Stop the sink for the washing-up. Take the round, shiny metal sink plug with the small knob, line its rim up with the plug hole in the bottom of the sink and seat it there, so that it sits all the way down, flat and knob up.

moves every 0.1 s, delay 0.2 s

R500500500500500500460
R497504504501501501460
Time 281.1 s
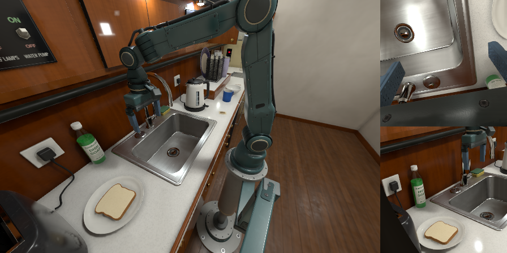C537 R458573350500600500455500411110

R493510509502502502460
R486520518503505504500
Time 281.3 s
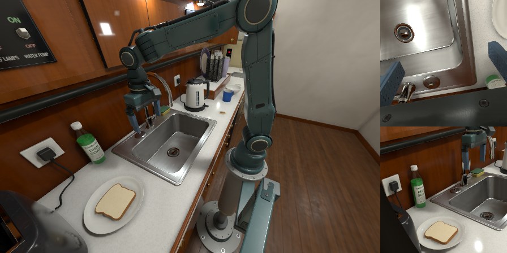C537 R458573350500600500455500411110

R479529527504507506460
R474537534506509508463
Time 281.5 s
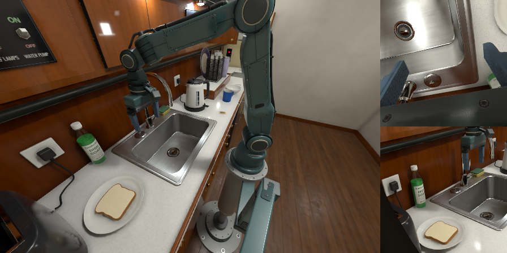C537 R456576352499600501453501412088

R472540537506509508500
R472540537507509509500
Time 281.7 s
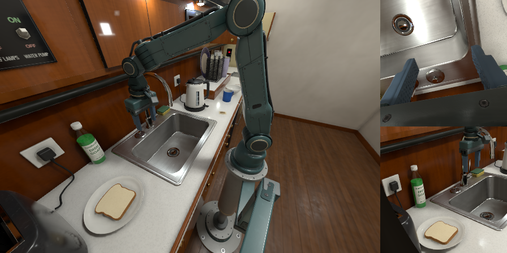C537 R451582358494600504449501414070

R471539537507509509500
R471539536507509509500
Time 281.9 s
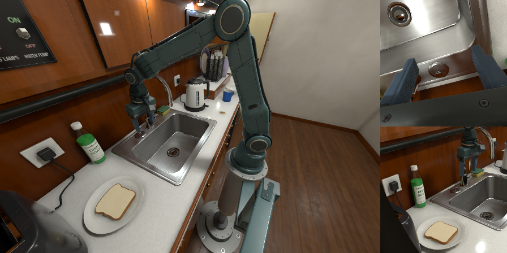C537 R446590365490599509443501418061

R472539537506509509500
R473538536506509508500
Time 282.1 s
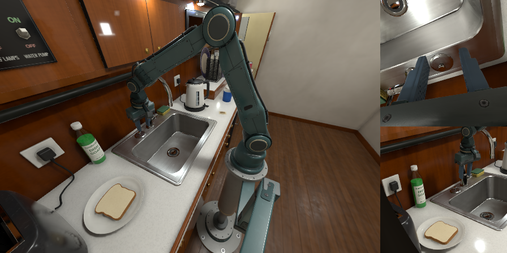C537 R441597372485598514439502421040

R474535534506509508500
R478529527505507507500
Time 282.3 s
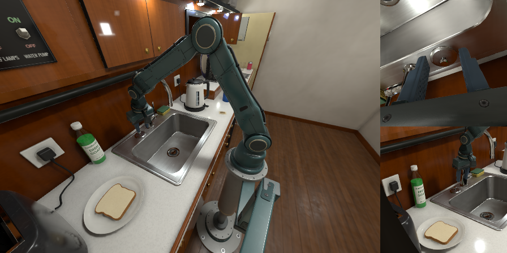C537 R435605379480596519434501425040

R485521520504505505500
R491512511502503503500
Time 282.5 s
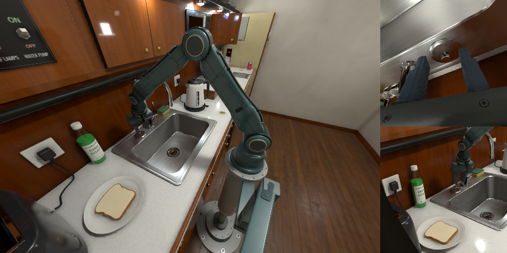C537 R430611385477594524430501429040

hold
hold
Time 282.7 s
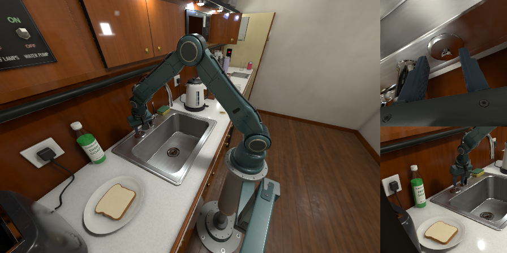C537 R428615388475593527427500431040

hold
hold
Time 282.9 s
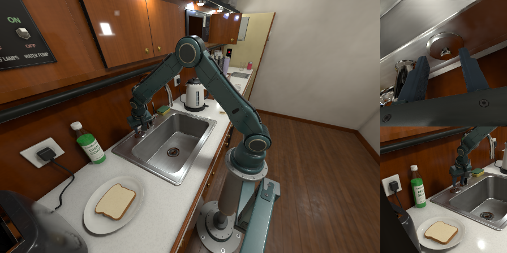C537 R427616389474593527427500432040

R499500501
R497503504
R493507508
R489513512
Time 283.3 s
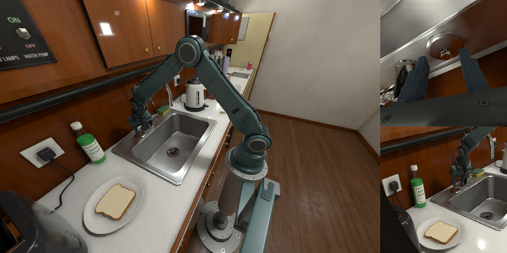C537 R427616389474593527427500432040

R486516515
R487519515
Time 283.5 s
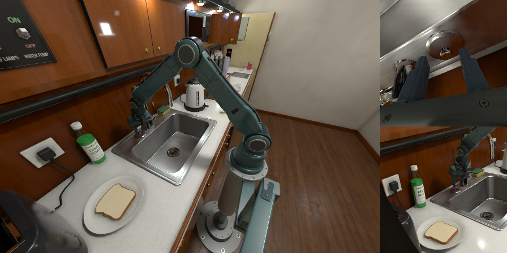C537 R426617390475593527427500432040

R490517512
R493514507
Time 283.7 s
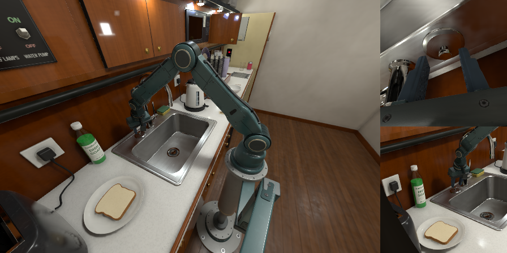C537 R423620393475593527427500432040

R496509503
hold
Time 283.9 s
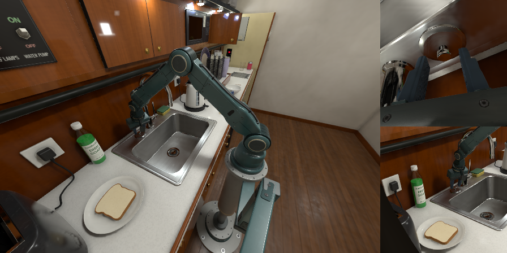C537 R421624396475593527427500432040

R500501501
hold
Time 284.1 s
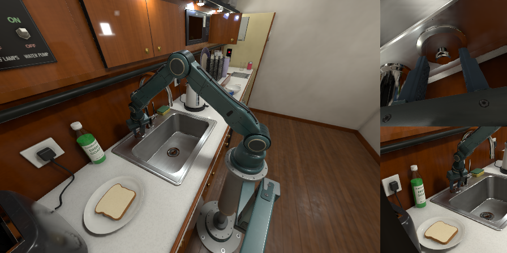C537 R420626396475593527427500432040

hold
hold
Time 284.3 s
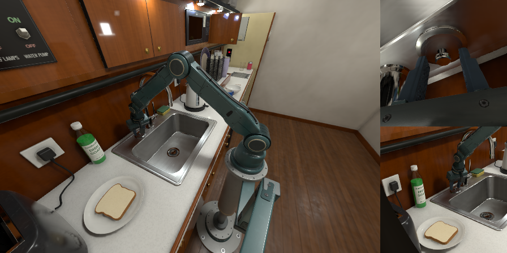C537 R420626396474593527427500432040

R500500500500500500460
hold
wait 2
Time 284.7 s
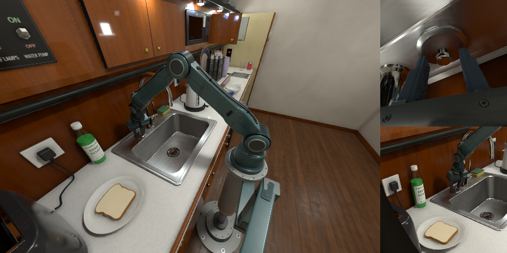C537 R420626397474593527427500432040

hold
hold
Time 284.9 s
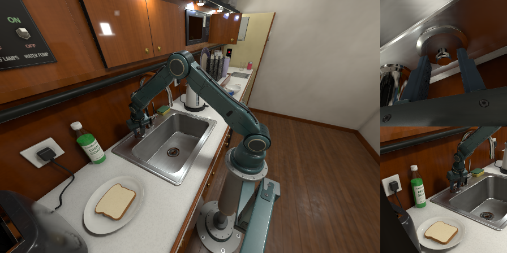C537 R420626397474593527427500432024

R500496500
R501489500
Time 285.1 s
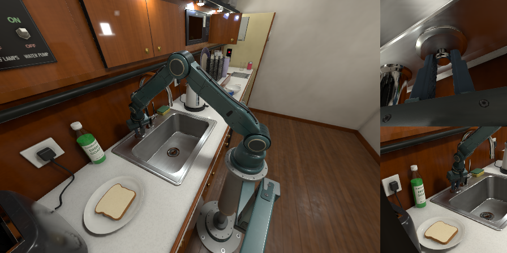C537 R420626397474593527427500432020

R507479499501501500500
R517470497501504500500
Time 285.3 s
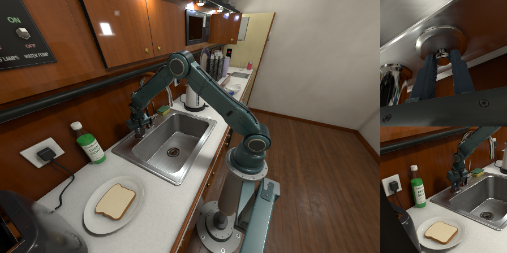C537 R420625397474593527427500432020

R532472494500506500500
R546483491500508500500
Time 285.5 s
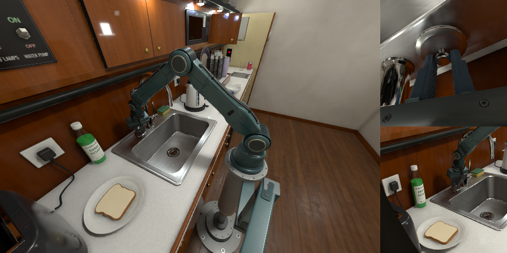C537 R422621396475593528426500432020

R554503491500509500500
R554520491500509500500
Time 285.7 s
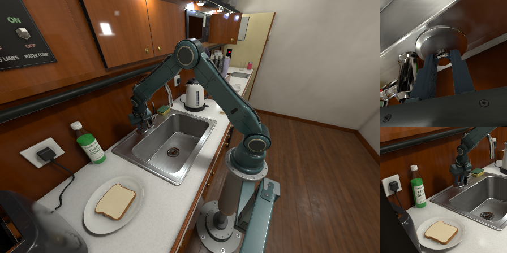C537 R428615395476593529423500436020

R547535492499509499500
R539546493499510499500
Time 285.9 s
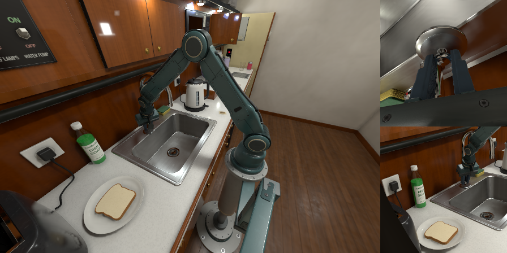C537 R439616393477592531420500440020

R528554495500510500500
R520559497500509500500
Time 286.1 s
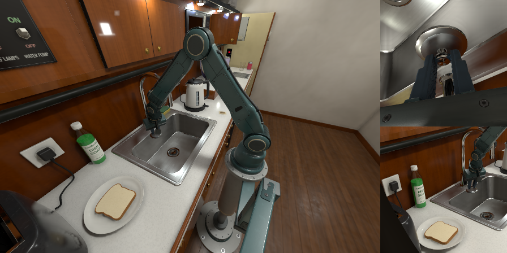C537 R446621392479593531417500444020

R513559498500508500500
R508556498500508500500
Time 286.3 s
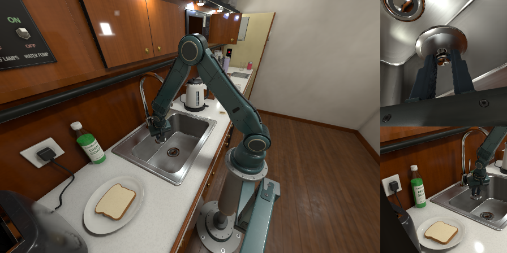C537 R453634391481593533413500451020

R505548498500507500500
R503536499
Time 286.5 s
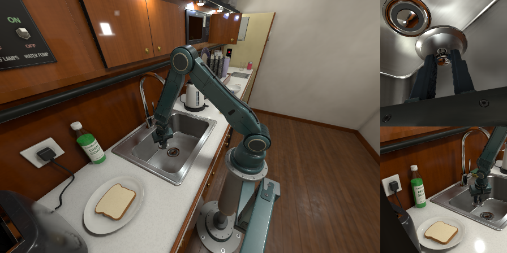C537 R455646391483593534410500456020

R501521500
R501510500
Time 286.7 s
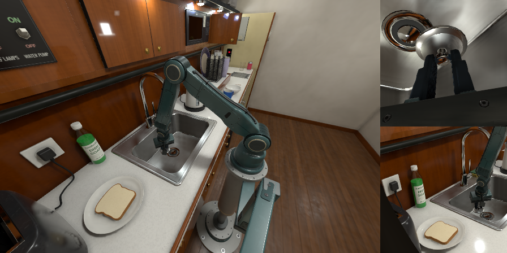C537 R456655390485593534408500460020

hold
hold
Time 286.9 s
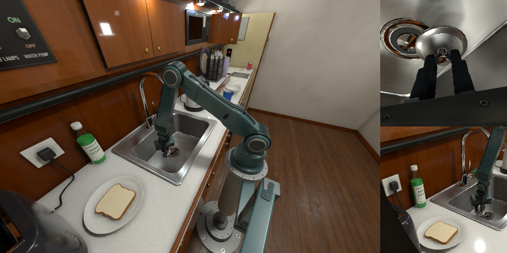C537 R457659390485593534408500460020

hold
R507501505
R514503511
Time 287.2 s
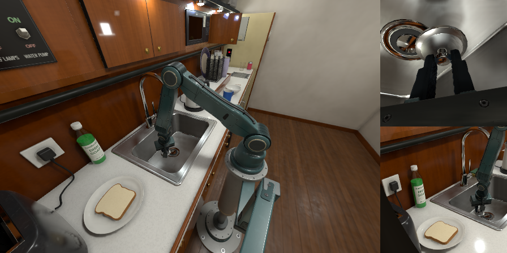C537 R457659390485593534408500460020

R522507517
R524509519
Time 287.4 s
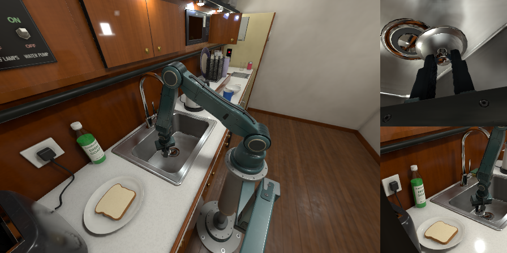C537 R458659392485593534408500460020

R522513517
R516516512
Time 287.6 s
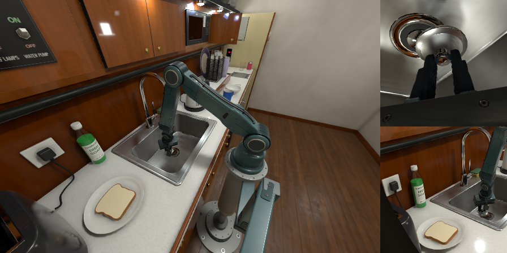C537 R462661395485593534408500460020

R509518507
R504516503
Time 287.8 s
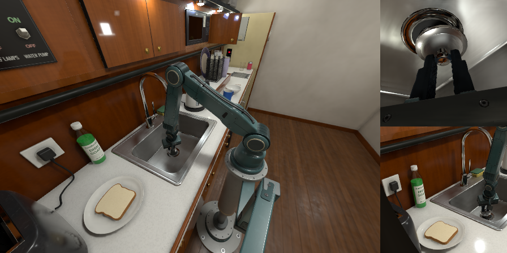C537 R466663398485593534408500460020

R500512501
R500508500
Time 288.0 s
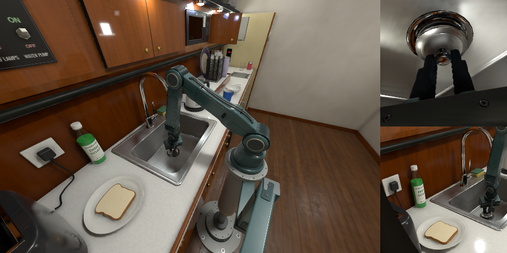C537 R468667399485593534408500460020

hold
hold
